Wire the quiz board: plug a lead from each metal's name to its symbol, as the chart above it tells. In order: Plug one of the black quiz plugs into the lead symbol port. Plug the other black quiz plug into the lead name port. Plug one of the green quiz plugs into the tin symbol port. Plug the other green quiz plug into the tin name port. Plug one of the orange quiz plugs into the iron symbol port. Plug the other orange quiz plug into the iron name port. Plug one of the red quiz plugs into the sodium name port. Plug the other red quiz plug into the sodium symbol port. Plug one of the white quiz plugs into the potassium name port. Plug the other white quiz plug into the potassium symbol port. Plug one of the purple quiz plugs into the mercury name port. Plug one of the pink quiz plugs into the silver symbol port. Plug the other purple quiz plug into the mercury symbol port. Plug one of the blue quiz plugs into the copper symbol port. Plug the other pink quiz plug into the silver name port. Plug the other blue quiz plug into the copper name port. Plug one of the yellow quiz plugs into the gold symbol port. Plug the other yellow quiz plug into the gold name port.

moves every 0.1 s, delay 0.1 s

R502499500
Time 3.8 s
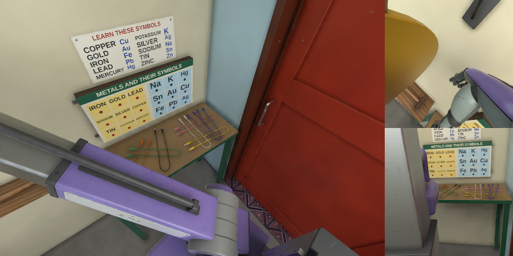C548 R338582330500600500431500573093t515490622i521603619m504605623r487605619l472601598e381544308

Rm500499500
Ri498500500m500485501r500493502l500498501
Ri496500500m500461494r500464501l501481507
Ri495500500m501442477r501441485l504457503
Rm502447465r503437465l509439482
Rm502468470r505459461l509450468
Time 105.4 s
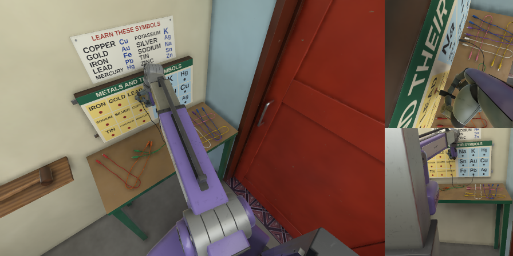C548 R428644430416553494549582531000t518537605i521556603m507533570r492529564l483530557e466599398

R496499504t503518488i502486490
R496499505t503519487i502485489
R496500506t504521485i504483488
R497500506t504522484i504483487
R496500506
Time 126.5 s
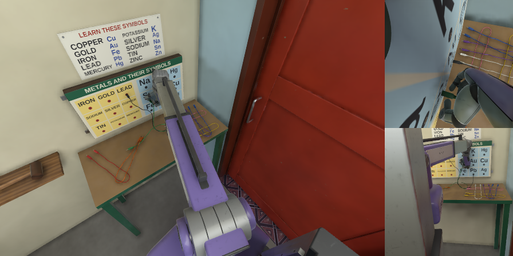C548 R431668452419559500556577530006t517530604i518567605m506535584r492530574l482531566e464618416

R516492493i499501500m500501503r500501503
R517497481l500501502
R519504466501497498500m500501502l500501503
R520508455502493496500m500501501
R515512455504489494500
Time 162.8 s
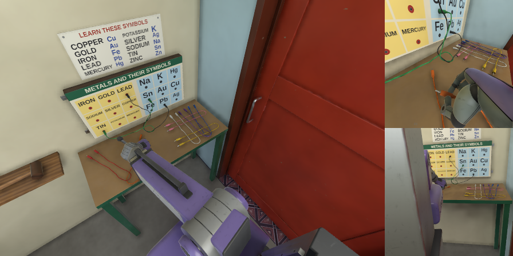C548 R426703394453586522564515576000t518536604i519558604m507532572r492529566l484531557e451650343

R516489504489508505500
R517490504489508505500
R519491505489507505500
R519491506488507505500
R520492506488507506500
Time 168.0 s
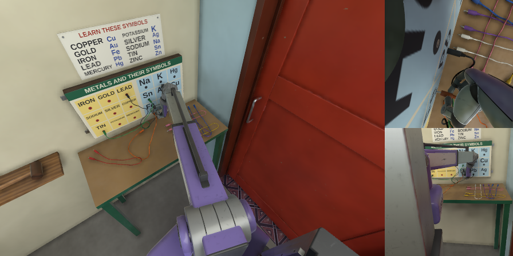C548 R432691449411544489543589513000t517536605i519557603m507532570r492529565l483531557e471641422

R501498501504509500500
R501499500503506500500
hold
R500499500t501509494i501491495
Rt501507495i501492496
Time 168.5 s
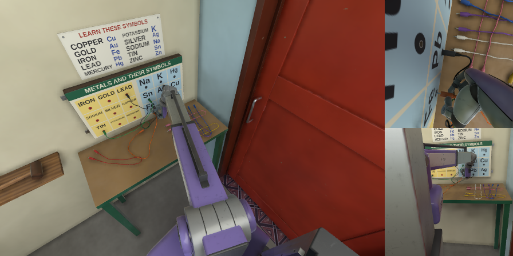C548 R432691449411545500544589512000t517536605i519557603m507532570r492529565l483531557e471641418

Rt502509494i502491495
Rt503513491i503488492m500500501
Rt503518488i504484489
R500500501t503520486i504482487
Rt504522484i505481486m500500499
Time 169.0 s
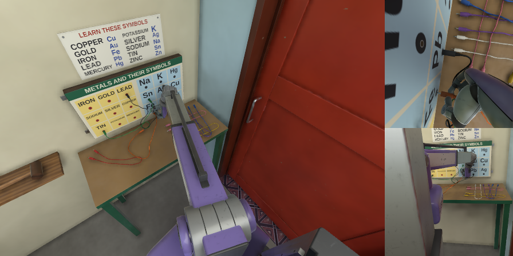C548 R432691449411545500544589512000t517536605i519556603m507532571r492529565l483531557e471641419

hold
R499499502
R498499504
R497499505
R496499505
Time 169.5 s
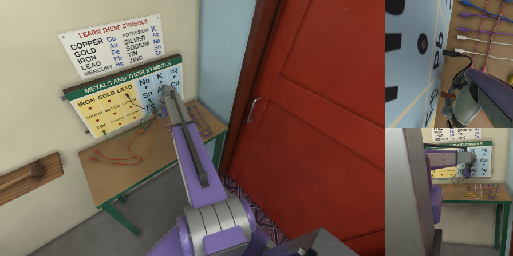C548 R431691451411545500544589512000t516536606i519555602m507532570r492529565l483531557e470641420

R496499505t505523483i504482486
R496499506
R495500506
R494500507
R493500507
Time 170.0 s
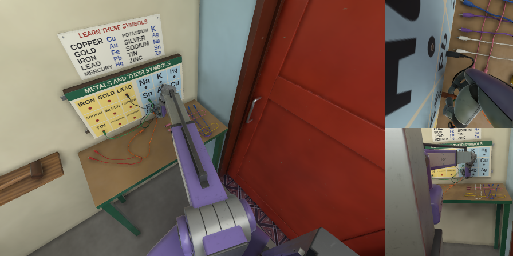C548 R433693456411545500544589512000t514537605i520555602m507532570r492529565l483531557e472643425

R495499506
hold
hold
R499500501t507520485i504483487
R502499499t507519487i504484488
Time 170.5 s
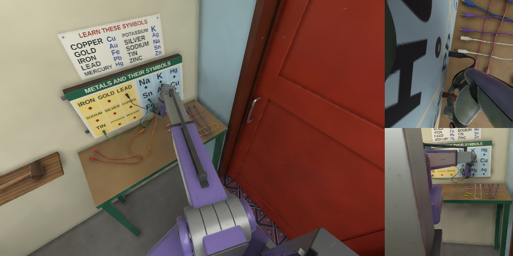C548 R432693457411545500544589512000t513537605i520555603m507532570r492529565l483531557e471643426

R502499498t506514492i502489493m500501504r500500502l500500502
Rt504503496i500500499m499501507r500499506l500500506
Rt503495499i499508502m499503514r499502510l500501512
Rt503493500i498510502m499502509l500501508
Rt502492501i498510503m500501505r499502506
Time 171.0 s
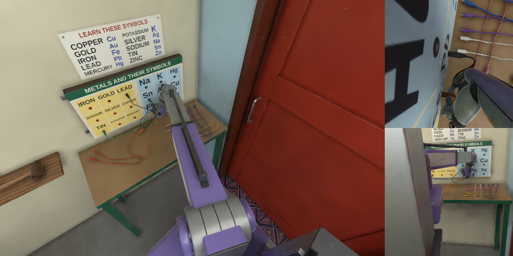C548 R430691452411545500544589512000t517533604i519561604m506534581r492530574l483531566e469640421

Rt501496500i499505501m500501503r500501503l500500502
Rt500500499i500501500m500501503r500501503l500501502
R502499500t500499499i500501500l500501502
R507496502m500501503l500501504
R514494501t500499500i499500500
R517494493i500499500m500501502l500500502
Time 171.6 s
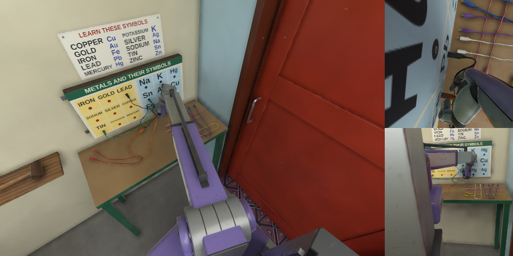C548 R432690453411545500544589512008t518529604i518567605m506536585r491532578l482532569e471640422

R518497481i500499500
R520499465500501499500
R523501453501501496500
R520502445503502492500
R513504443505502487500
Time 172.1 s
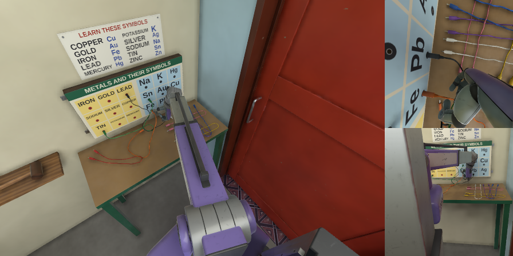C549 R441690439412547501547587512008t518529604i518566605m507536586r491532579l482532570e478638404

R504505442507503483500
R497507444508504481500
R489508448508504481500
R482509451508504480500
R475510455508503480500
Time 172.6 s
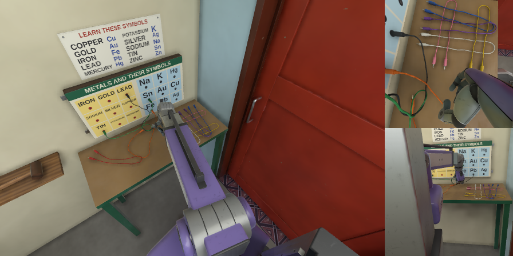C548 R441694413429569513570569518008t518529604i518566605m507536586r491532579l482532570e465637372

R471510459509503480500
R467512464509503481500
R464512470509503481500
R462513476508502481500
R460513482509502481500
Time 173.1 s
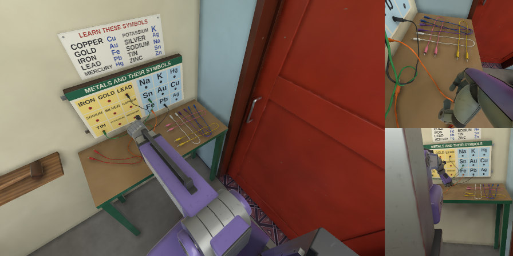C548 R427700396456585527589539522008t518529604i518566605m507536586r491532579l482532570e438643353

R460513490509502481500
R458515497509502482500
R457516510507501485500
R457516521505500488500
R465513525503500493500
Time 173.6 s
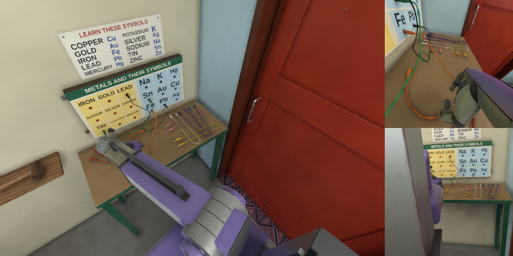C548 R415706396482590540597509524008t518529604i518566605m507536586r491532579l482532570e415655353

R476510523
R486510518
R491513514500500500500
R495513509
R498512505
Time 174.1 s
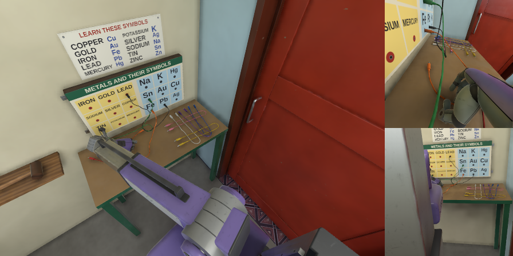C548 R405712405487590541597503524008t518529604i518566605m507536586r491532579l482532570e405661361

R500509502
R500507501
R500506500
Rt500503500i500498501
Rt500505500i500497501
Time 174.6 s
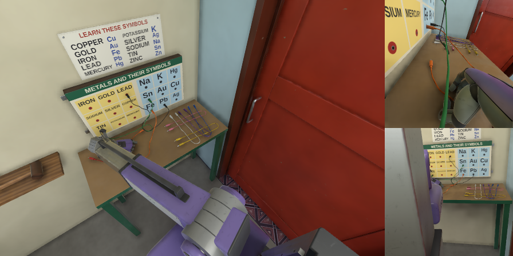C548 R401718410487590542597503523007t518529604i518565603m506536587r491532579l482532570e400667365

hold
Rt499504500i500497501
Ri500497501
Rt499503500i500497501
Ri500497501
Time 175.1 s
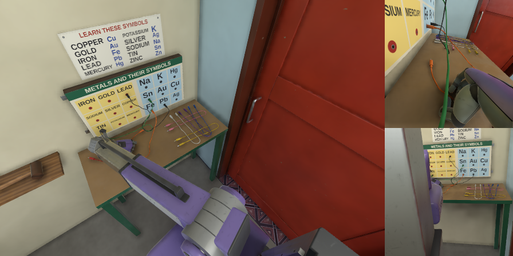C548 R403714405487590542597503524000t519533603i519559603m507536587r491532579l482532570e403662361

Rt498504501i500497501
Ri500497500
Rt498504501i500497500
Rt498504501i500496500
Rt498504501
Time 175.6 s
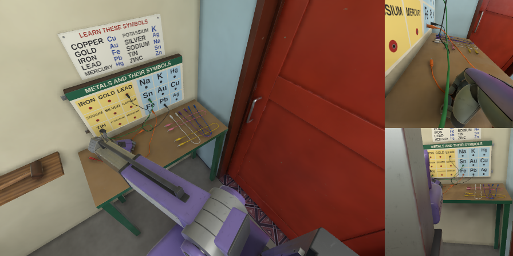C548 R403714405486590542597504524000t519537603i520554603m507536587r491532579l482532570e403662360

Ri501496499
Rt499503501i501496498
Rt499503501
Rt498503501i500497499
Rt498504501
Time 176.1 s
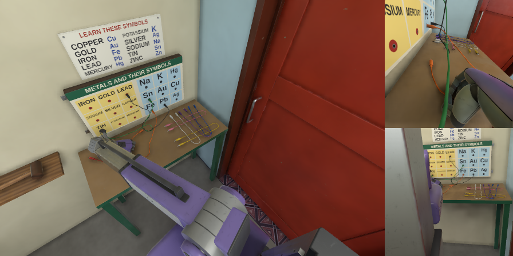C548 R403714405486590542597504524000t519539603i520551602m506536587r491532579l482532570e403662360

hold
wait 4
Rt499501499i501497497r500499499
Rt499506497i502493495m500499497r500499496l500500498
Rt500510495i503490492m500498496l501499496
Rt500511495m500498496r500499496
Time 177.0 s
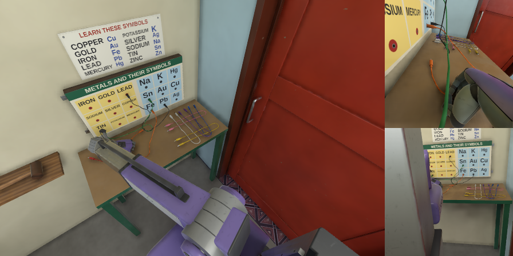C548 R404715406486590542597504524000t519540602i520551602m507536584r491531577l482532568e405663361

Rm500498496r500499496l502499496
Rm500498496r500499496l502500496
Rm500499496r500499496l501500496
Rm500499496r500499496l501499496
Rm500499496r500499496l500499496
Rm500499496r500499496
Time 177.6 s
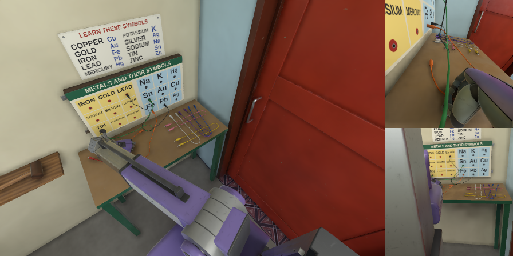C548 R404715406486590542597504524000t519540602i520551602m507533578r492529571l484530561e405663361

R502500501m500499496r500499496l500500498
R502497500m500499496r500499496l500501498
R506496496i503490492m500499496r500500496
R510496491m500500497r500500496
R514496486t499507497i502492494m500500497l500500499
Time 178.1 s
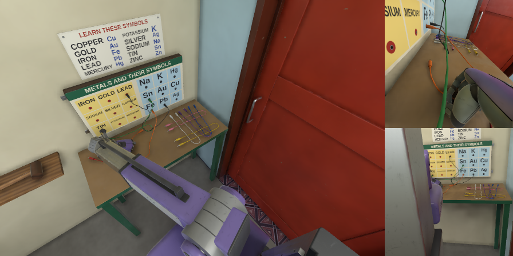C548 R406714404486590541597503524000t519540603i520551603m507532572r492528566l483531557e406662359

R517496484t499504498i501494496m500501498r500500497
R521496481
R523496479l501500501
R524496478
R524496478500500500500t500505498
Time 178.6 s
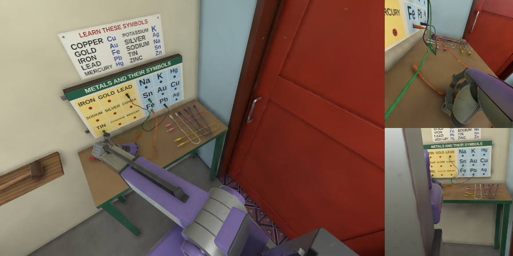C548 R416713396486590542597504524000t518540603i522550603m507533570r492528564l483531556e416660351

R525497477
R524498477
R524500478t501506497i500494495
R523501478t501507496i500493494
R524503478t501508495i501492493
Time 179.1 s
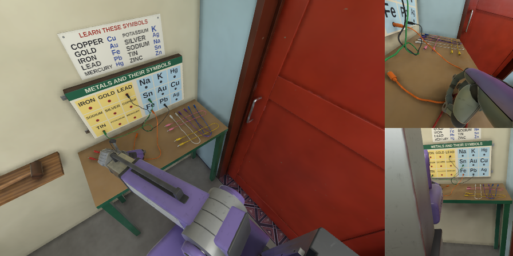C548 R427712385486590542597504525000t518540603i520550602m507533570r492528564l483531556e427659340

R523504479i501495496m500500501r500501499
R520504482t501509495i502494495l500500502
R516504486
R510503491t501505497i501498497m500500503r499500502l501500503
Rt500496500i499508501m500501510r499501507l500501509
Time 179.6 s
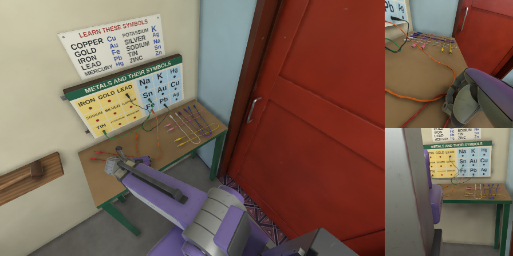C548 R435714377486590542597504524000t518541603i520551602m507533571r492529565l483531557e436660333

Rt499492500i498514503m500503510r499500509l500500510
Rt499489502i498513503m499503509r499502510l499501510
Rt500491503m499503508
Rt500496501i499503501m500501503r500501503l500502505
Ri499502501m500501503r500501501l500501502
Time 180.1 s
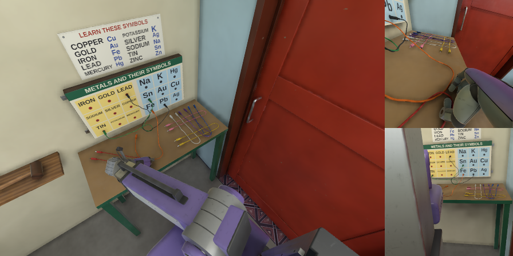C548 R435715376486590542597504524005t518530605i518564604m506536585r491531577l482532569e436660333

R500497501t500499499i499502501m500500502l500501502
R499488503t500498500i499504501
R495479507
R486479514500497500500i500501500
R475485521500494500500
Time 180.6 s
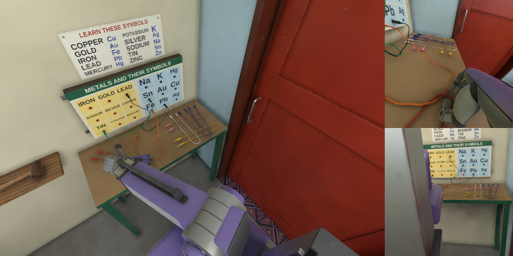C548 R433708379486590541597504525008t518529604i517568606m506536587r491532578l482532570e434656335

R470490525501491499500
R468491525501491499500
R469491524501491500500
R471492523501492500500
R481494515501494500500
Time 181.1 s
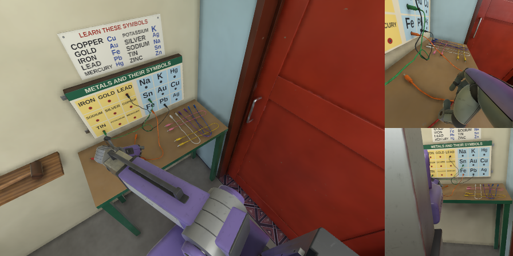C548 R418704390482590539592502538008t518529604i518567605m506536587r491532578l482532570e423653343

R492497507
hold
hold
hold
R501502512500505501500t500501500i500499500
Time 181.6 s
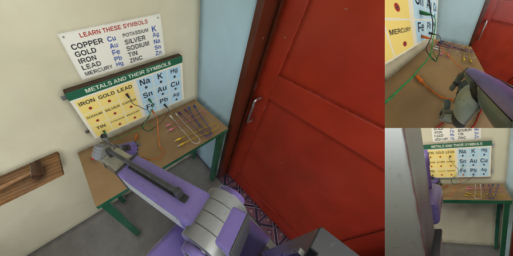C548 R416704392481590540591502541008t518529604i518567605m506536587r491532578l482532570e421653344

R501505524500511502500
R500507532501515502500
R500507532501514502500
R500507532501514502500
R501507532501514503500
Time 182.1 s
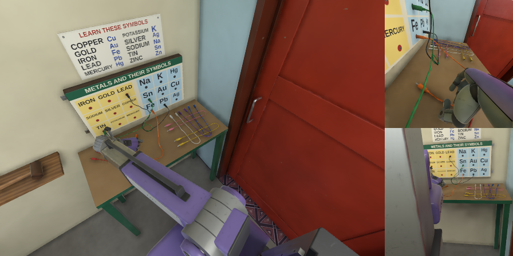C548 R416707406487589544598504521007t518529604i518567605m506536586r491532578l482532570e415656359

R501507532501515503500
R500507531501514502500
R496509526
R493512520500504501500
R493514512
